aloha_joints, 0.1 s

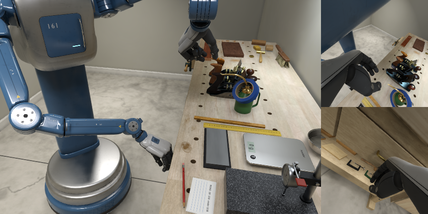R joints 43 4 -92 76 8 -42 54, 596 272 -26, 10 9 -99, 71 70 13, 7, tips 21 52 177, 30 81 178, 6 80 178, -18 81 173, -39 84 155. L joints 119 38 -125 86 114 -115 -113, 673 432 547, 9 63 -77, 94 20 27, 35, tips 21 -38 176, 34 -95 178, 9 -94 178, -14 -57 94, -30 -55 84. Torso joints 416. Camera 1337 -226 873, -71 46 -53, 54 84 0
[2.077, 0.667, -2.186, 1.507, 1.996, -2.013, -1.970, 0.26, 0.021, -0.038, 0.176, 0.034, -0.095, 0.178, 0.009, -0.094, 0.178, -0.014, -0.057, 0.094, -0.030, -0.055, 0.084, 0.755, 0.072, -1.609, 1.322, 0.143, -0.732, 0.951, 0.05, 0.021, 0.052, 0.177, 0.030, 0.081, 0.178, 0.006, 0.080, 0.178, -0.018, 0.081, 0.173, -0.039, 0.084, 0.155, 0.416]

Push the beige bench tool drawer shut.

[2.078, 0.667, -2.185, 1.509, 1.996, -2.013, -1.969, 0.25, 0.021, -0.038, 0.176, 0.034, -0.095, 0.178, 0.009, -0.094, 0.178, -0.014, -0.057, 0.094, -0.030, -0.055, 0.084, 0.766, 0.067, -1.615, 1.319, 0.178, -0.743, 0.933, 0.07, 0.021, 0.052, 0.177, 0.030, 0.081, 0.178, 0.006, 0.086, 0.179, -0.018, 0.081, 0.173, -0.039, 0.084, 0.155, 0.416]
